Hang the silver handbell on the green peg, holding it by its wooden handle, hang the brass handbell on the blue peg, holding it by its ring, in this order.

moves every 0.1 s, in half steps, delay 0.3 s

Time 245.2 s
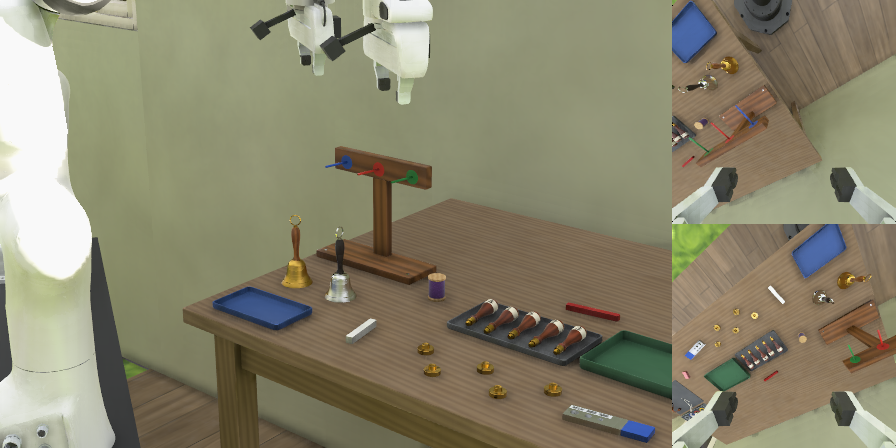C519 R516589663500600500473500596080e411533605 L482597756500600500473500596080e363533769

hold
R499504501501498499500
R499510504503492500496
R496520507507484499500
R497530511513476499496
R494534511516472499500
R496536513514470497500
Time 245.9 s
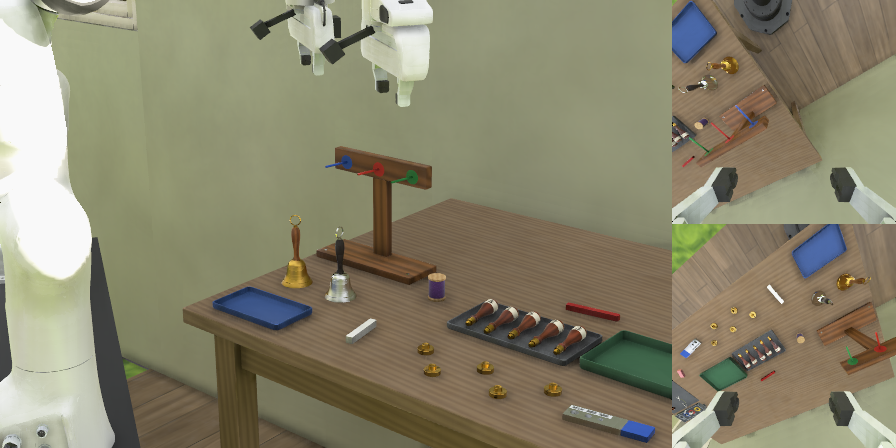C519 R515590664500600501470499596078e410533605 L482597756500600500473500596080e363533769

R494536514516468496500
R494534514517468497496
R494534511517470497500
R494532511514470497500
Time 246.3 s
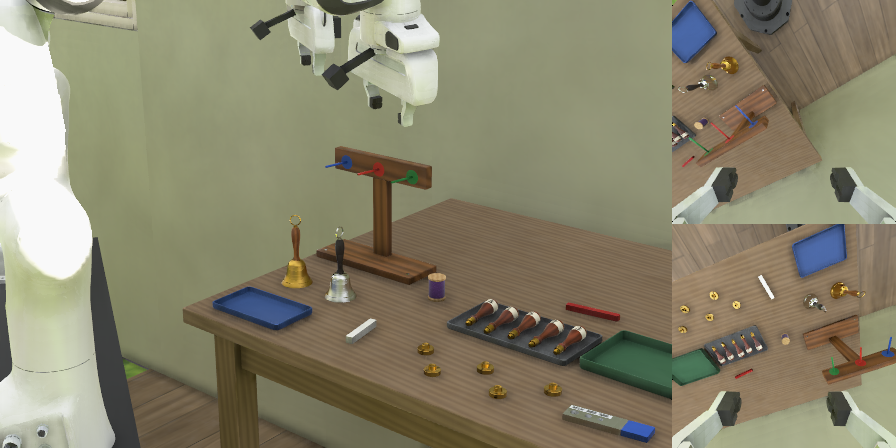C519 R514598667500599512448489585074e409533604 L482597756500600500473500596080e363533769

R493532513514470497500
R496532513517470497496
R494532511517470497500
R494532511516470499500
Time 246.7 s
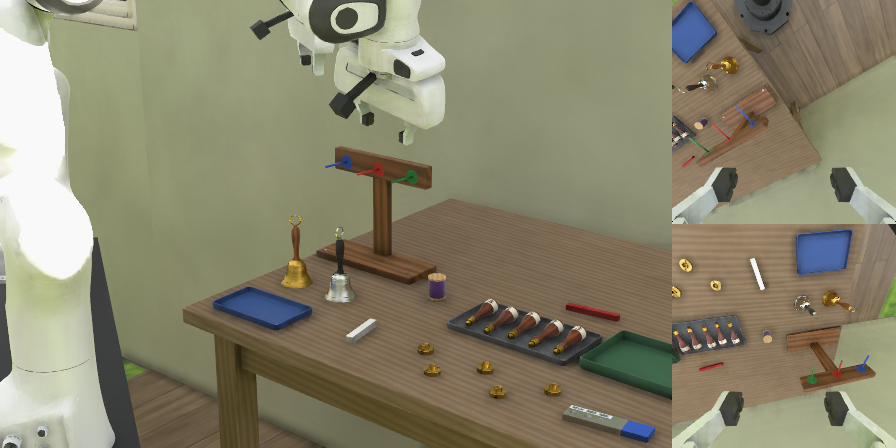C519 R513605670498597524429482568070e409533604 L482597756500600500473500596080e363533769

R493532513516468499500
R496530513516470499495
R494528511514470497500
R494530511514470497500
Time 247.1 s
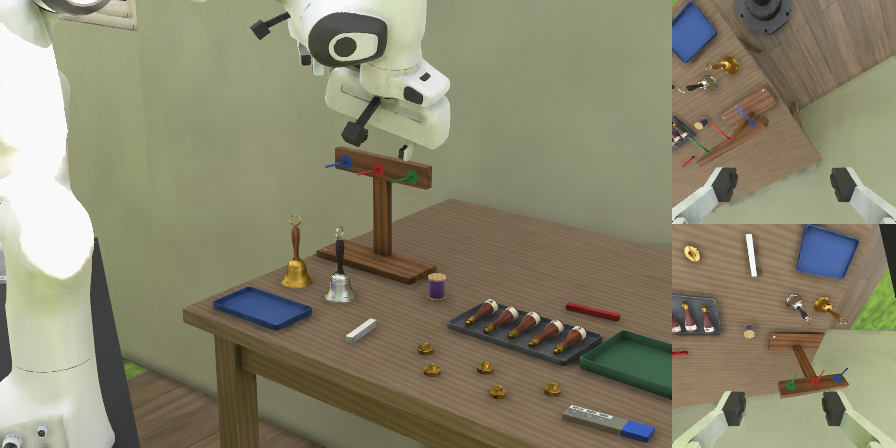C519 R512613673492594534415476546066e411533605 L482597756500600500473500596080e363533769

R494530511517470497500
R494530511517470497496
R496530510516470499500
R494530511516468499500
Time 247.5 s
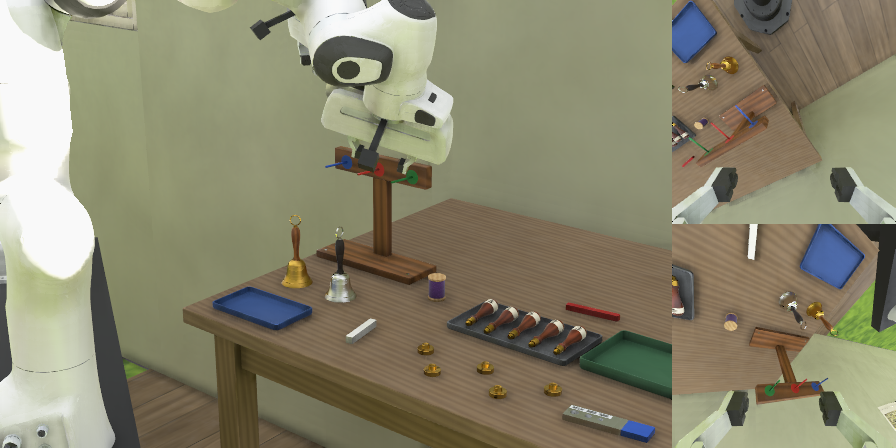C519 R511619675485589542406474521061e415534606 L482597756500600500473500596080e363533769

R493532510516468499500
R493532510516470499496
R494530511516470499500
R494532511516470499500
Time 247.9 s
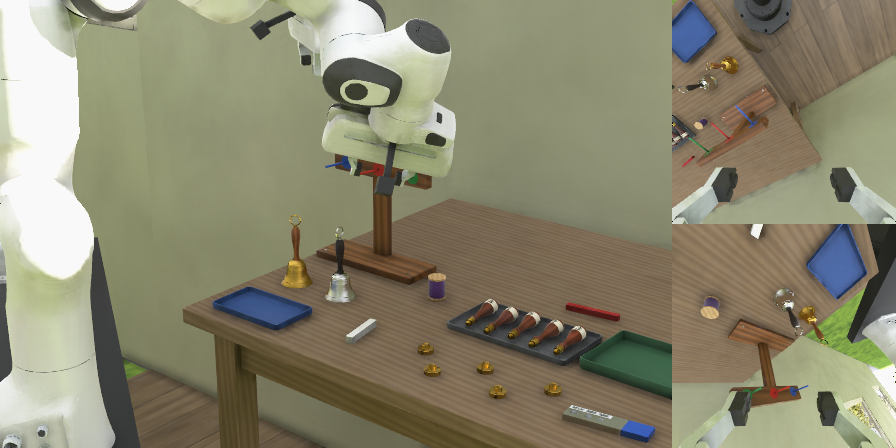C519 R509626678475584548403475494057e420536608 L482597756500600500473500596080e363533769

R494532511516470499500
R493532510516470499496
R492534511514470497500
R492534511514470497500
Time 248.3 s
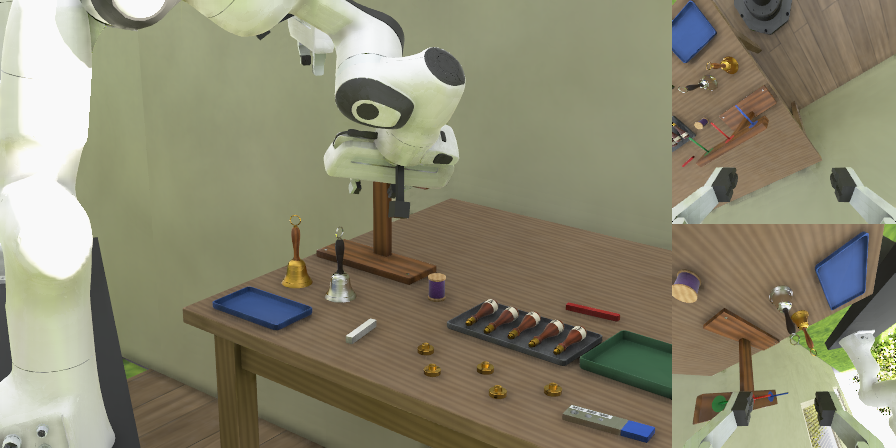C519 R508633680464579550408478468053e427538611 L482597756500600500473500596080e363533769

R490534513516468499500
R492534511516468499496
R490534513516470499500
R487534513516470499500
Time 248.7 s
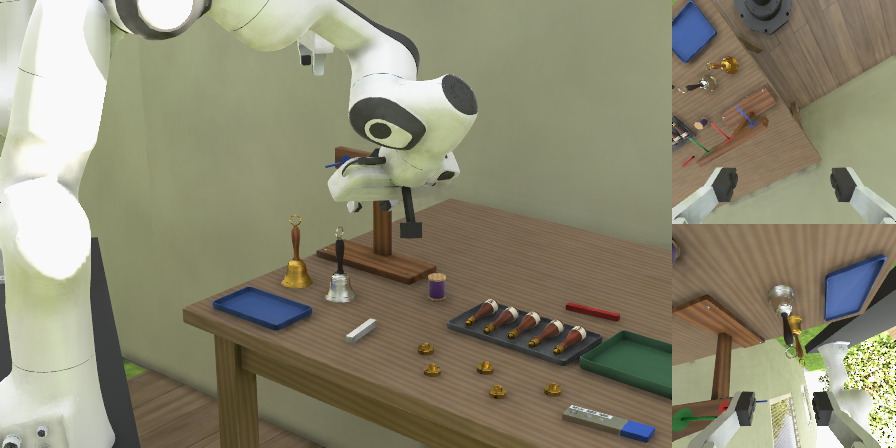C519 R506639682455575549416484448049e434542614 L482597756500600500473500596080e363533769

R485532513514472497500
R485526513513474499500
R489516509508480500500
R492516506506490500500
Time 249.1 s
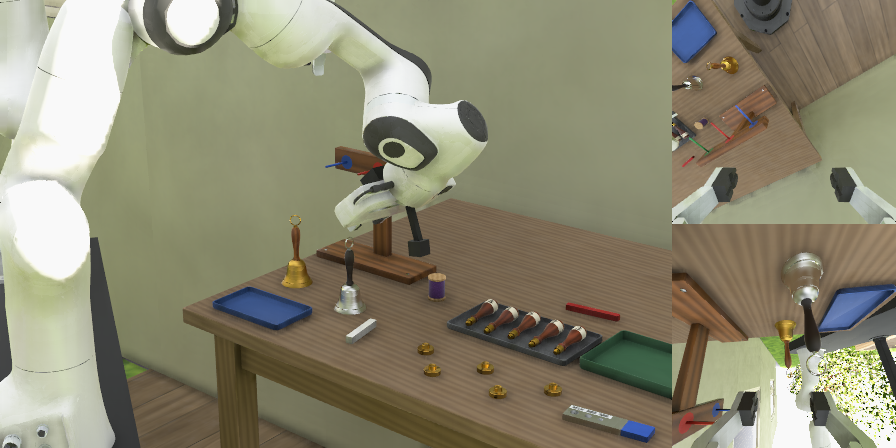C519 R504647685445570546432493427045e441547617 L482597756500600500473500596080e363533769

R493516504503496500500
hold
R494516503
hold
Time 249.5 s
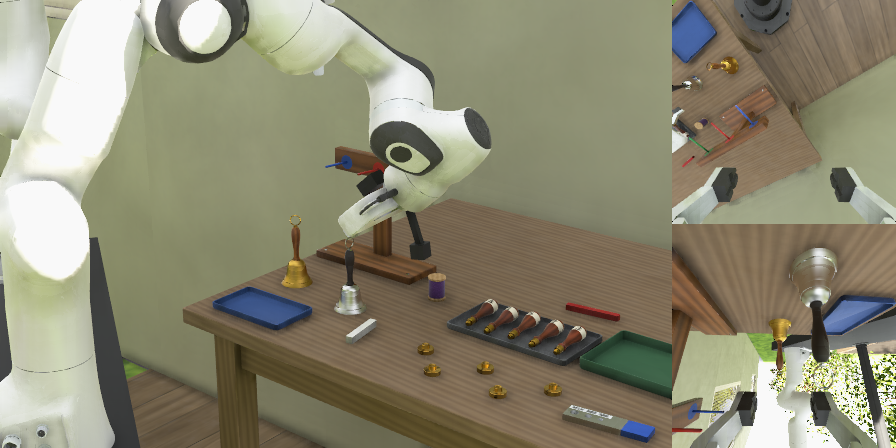C519 R502649687438567541444499417045e444550618 L482597756500600500473500596080e363533769

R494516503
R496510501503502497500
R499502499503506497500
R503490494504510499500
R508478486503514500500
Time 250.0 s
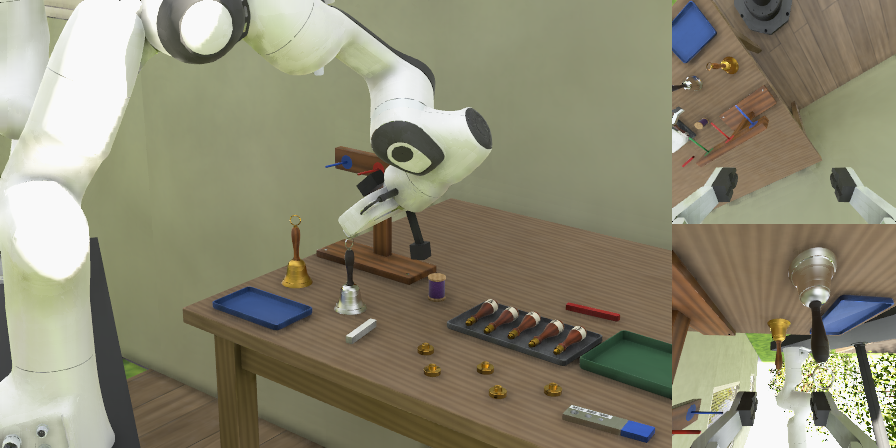C519 R502649687438567541444499417045e445550618 L482597756500600500473500596080e363533769

R511484466501518499500
R511508443501522499500
R505528441501522499500
R500532455500520500500
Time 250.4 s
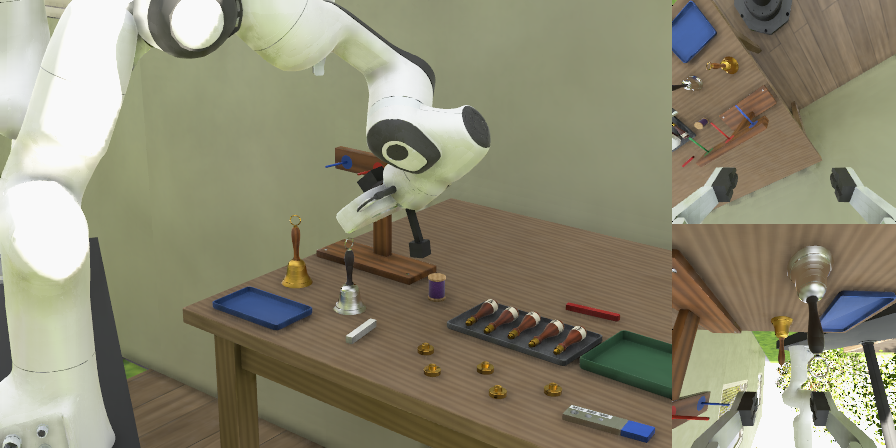C519 R503646684442567546438500422045e443548616 L482597756500600500473500596080e363533769

R494524480500512500500
R494514494500506500500
R497506500
hold
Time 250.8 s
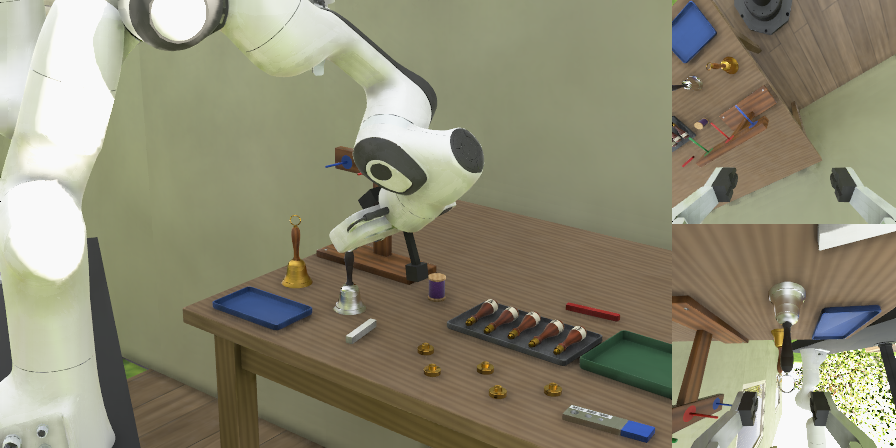C519 R504652674450567555427501432045e440545612 L482597756500600500473500596080e363533769

hold
R494508509500500500497
R487516516500500500493
R479526524
